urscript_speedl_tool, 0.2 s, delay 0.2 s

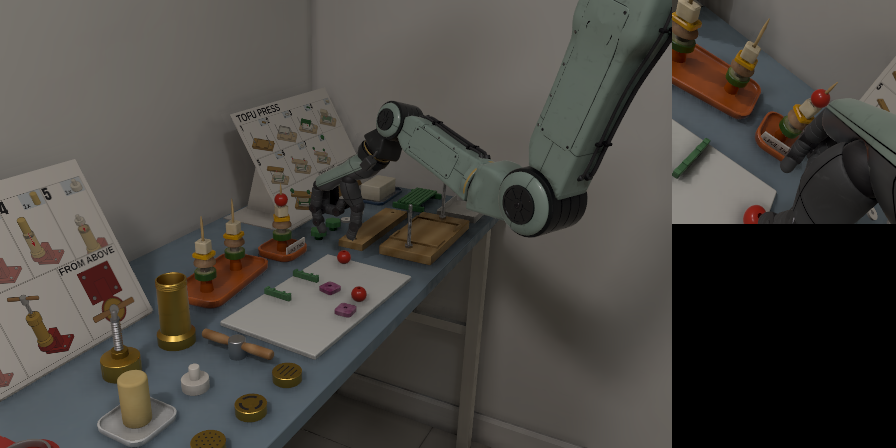R 1 492 1231, -1 100 0, -85 0 53, 30, tips 19 22 148, 20 90 150, 8 52 90, -13 49 79. Camera 577, 0 36 93, 100 0 0

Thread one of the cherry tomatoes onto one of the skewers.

speedl(in_tool([-0.009, -0.006, 0.011, 0.00, 0.00, 0.01]), a=5)
rq_move(187)
set_thumb([0.000, 0.000, 0.000])
set_index([0.000, 0.000, 0.000])
set_middle([0.000, 0.000, 0.000])
set_ring([0.000, 0.000, 0.000])
